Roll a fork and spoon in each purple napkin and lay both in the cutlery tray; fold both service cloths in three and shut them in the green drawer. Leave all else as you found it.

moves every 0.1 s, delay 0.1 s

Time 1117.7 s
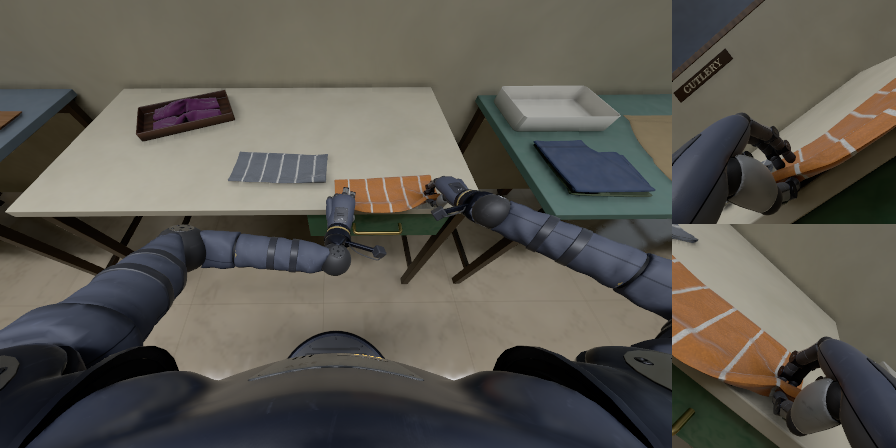C557 R575633361495595530485469594001t517544620i523560623m506559622r490540563l479539557e631575263 L511632357508571570491570429012t516465623i523438625m506439625r490460565l479461559e426598303 E500557

R500501497t499487504i501505502m500500503 L500502498t499499501i500503501m500504501r500500501
R500501498m500496500 L500502498i500504500
R501501498t500501500i500499500 Lt500497499i500502499m500502499
R501501497t500509498i499495498m500497498r500500499 L500501499t501487496i499507498m500506497r500500497l500500498
Rt501518495i499490497m499494497r500500497l500500498 L500501499t502481493i498509497m500509496l501500497
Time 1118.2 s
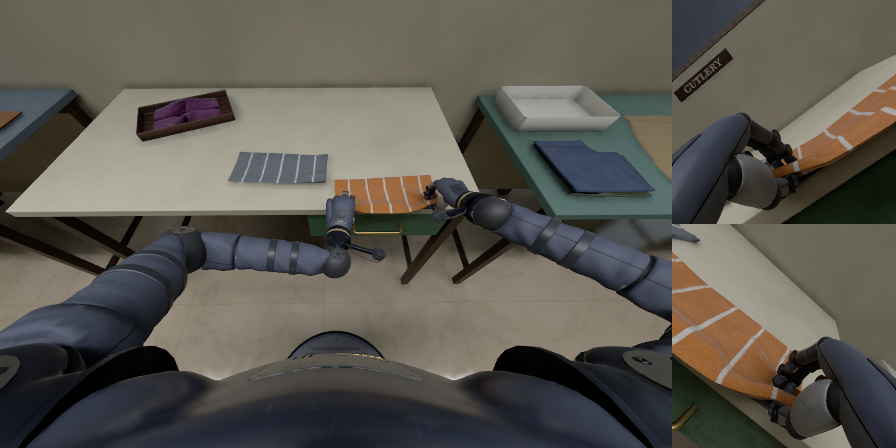C557 R575633360495595530485469594012t516533624i524564625m506558625r490540566l479539559e632575262 L511633356508571570491570429004t515462624i524443625m506444625r490460566l479461560e426598303 E500557

Rt503525490i498487496m499490495l501500497 Lt502482493r500500497
Rr500500497 Lt502484494r500500497l501499497
Rt503519491i498491497m500490496r500500497l501501498 Lt503479491i498510496m499510495r500500497
Rt503520491i499491497r500500497l501500498 Lt503475489i498512496m498512494r500500497l500500498
R500500499i499490497m499489495r500500497l500500498 Lt503475488i498512495r500500497l500500498
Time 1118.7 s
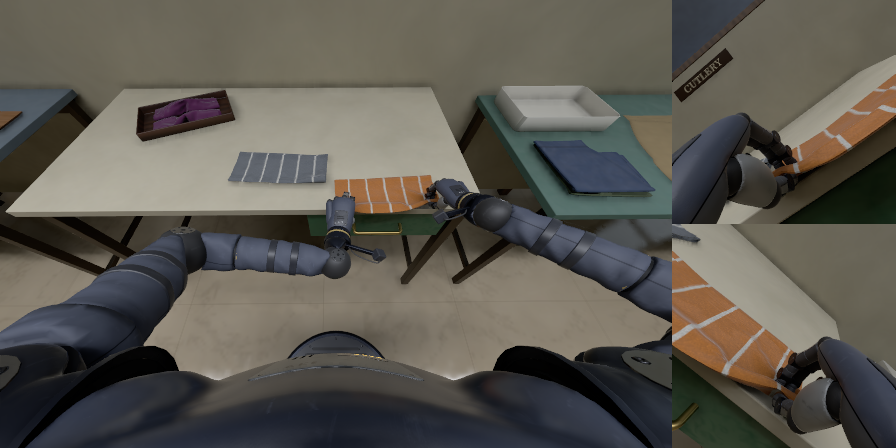C557 R576634360495595531485469594000t515542622i522557624m506556624r490540562l479540556e632575262 L511633355508571570491570429001t515461624i523444625m507445625r490460561l479460555e426599302 E500557

Rt503521491m499489495r500500497l500500498 Lm499513494l500500498
Rt503521490i498489496l500500498 Lt504474488r500499497l500499498
Rt503522490m500488495r500501498l500501498 Li498512495l500499498
hold
Rr499501499l500501499 Lr500499499l500499499
Rr499501499l500501499
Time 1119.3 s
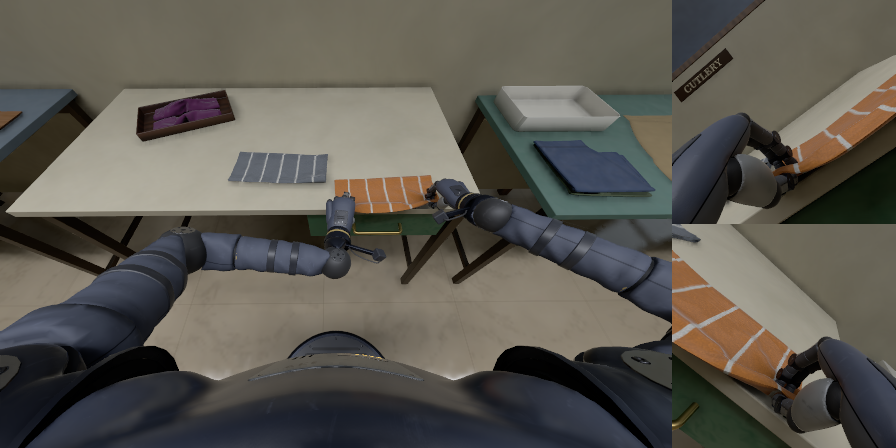C557 R576634359495595531485469594000t515542623i523557624m507556625r490541557l478541552e632575262 L511633355508571570491570429001t515461624i523445625m507445625r490459557l478458551e426599302 E500557

Rm499487494 Lr499498499
Ri499489496r500501499l500501499
R500500499502500500500r500501499 L500500499501500500500
R501501495509500502500t503523490r500502499 L499501498504500499500
R501501492515500503500t502524489 L499502496506500499500
R501501490518500503500i497489495 L500502494507500499500
R500501490518500503500e496520473 L500502494507500499500m498514493
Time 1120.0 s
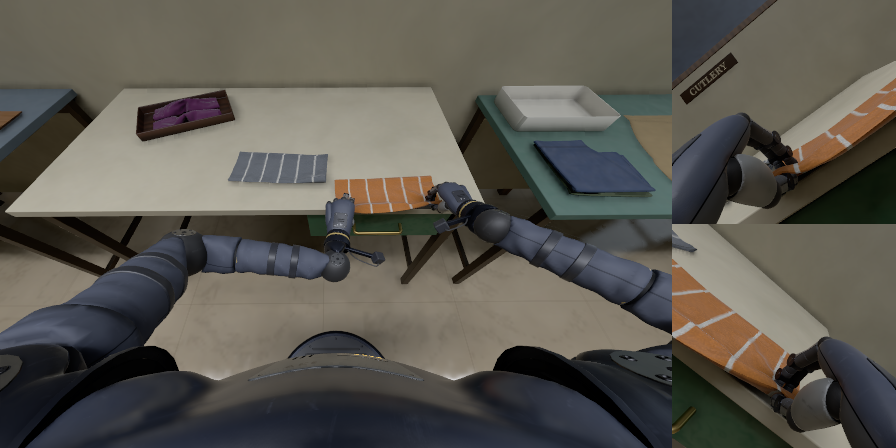C557 R576634358493590542486457589000t516542623i524556625m508556625r490543556l478542551e632577256 L510633355509567573492574433001t515461624i523445625m507445625r490457556l478458551e426600301 E500557

R500502490518500503500e493524471 L500503495506500500500
R500502490518500503500i498488495e488529469 L500503495506500499500i498513495
R501503489517500503500e484531468 L500503494506500499500
R502504489516500502500e482529470 L500502494506500499500
R501505489515500502500 L500503494506500500500t503473488
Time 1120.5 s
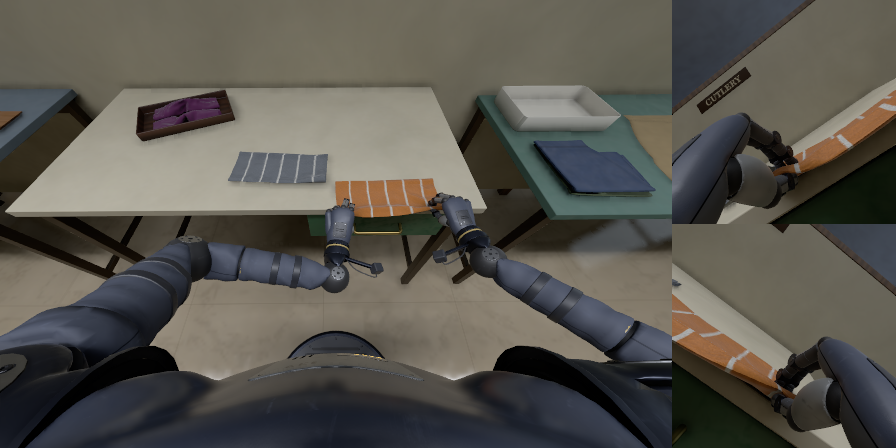C557 R576634353488571570489430570000t516542623i523556624m508556625r490543556l478542551e627591240 L511634352510558581493582443001t516461624i524445625m508445625r490457556l478458551e427603299 E500557

R500505489515500502500 L500504494506500500500
R500506489515500502500 L500504494506500499500
R499505490514500503500 L500504495505500499500
R499502494 L500502497503500500500
hold
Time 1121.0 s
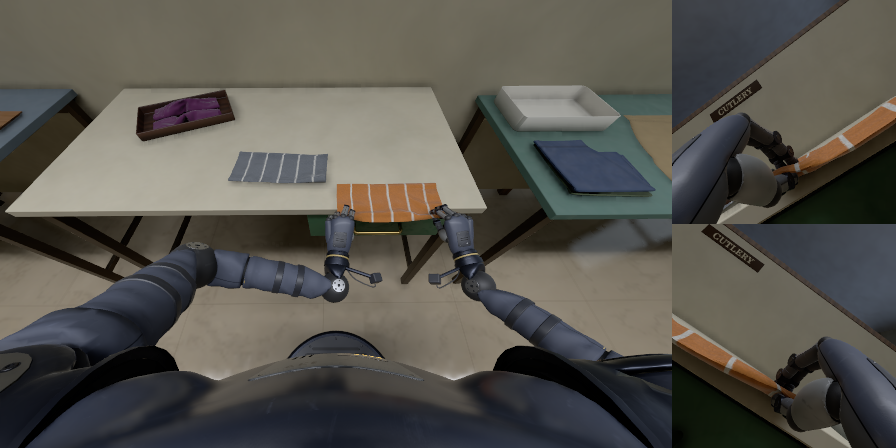C557 R576636348486549586493413548000t516542623i523556624m508556625r490543556l478542551e621599233 L511636349511548587494588452001t516460624i525445625m508444625r490457556l478458551e429605297 E500557

hold
R499501500 L500501500
R500502500t502517492i499492497m498491495r500499501l501499501 L500502500t502479491i497509496m497510495r500500501l500500501
R500502500t500499499i500504500m498503498r500499502l501498503 Lt500498497i499496499m498497498r501503503l501501504
R500502500t499482502i501515501m499515500r500497506l501497505 L500501499t499516500i500485500m499484499r500502505l501502506
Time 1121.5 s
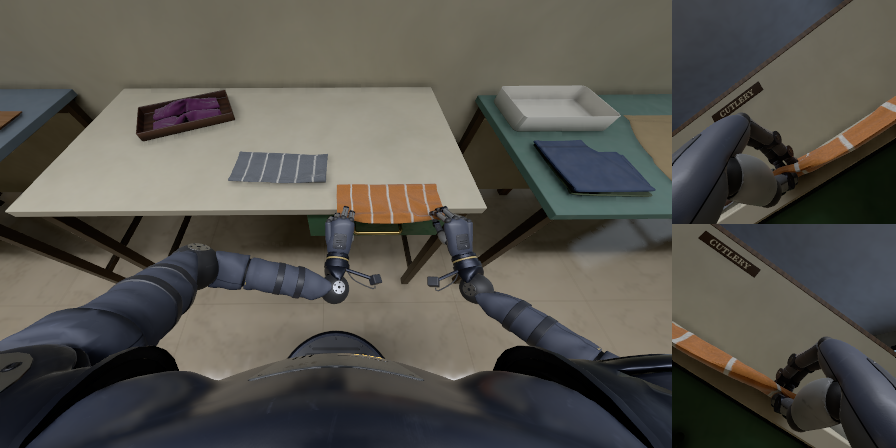C557 R576636347486547587493412547000t516542623i523557624m508556625r490543556l478541551e621599233 L511636349510547588494588453001t516460624i524444625m507444625r490458557l478458552e429606297 E500557

Rt499477502i500517501m499518501r500498506l500499505 L500502499t500521501i500483500m500482500r500501508l501502506
R500501499t499480501l500499503 Lt499520502i500485501m500485501r500500506e501498502
Rt500491500i500505500r500500502l500500502 Lt500509501i500493501m500494501r500500504l500501502
R500501498t500499500i500499500m500499500r500500502l500500502 L500500499t500501500i500499500m500500501l500500501
R500500493t500495500i500505500m500505500r500500502 L500500492499500500500t500505500i500495500m500495500
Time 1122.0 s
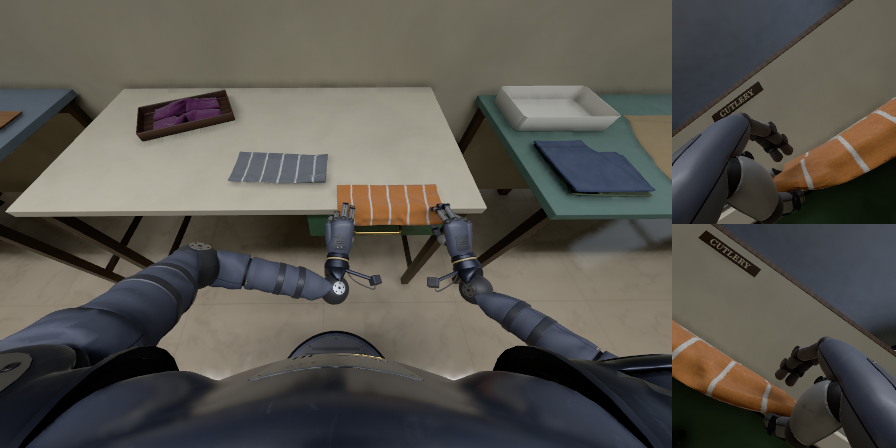C557 R576637347486547587493412547040t515519624i523574625m506575626r490540563l478539557e621599233 L511637348510547588494588453041t515481625i524425626m506425625r490460565l479461559e430605297 E500557

R500499486r500500502l500500502 L500500484
R500499477499500499500r500500502 L500499476499500500500i500496500
R501499471498500499500 L501498470498500500500m500499500e499506493
R501500471498500500500l501500500 L501498471e500505494
R500500474t500496500i500504500m500503500 L501498476498500500500t500503500i500497500m500497500e500505494
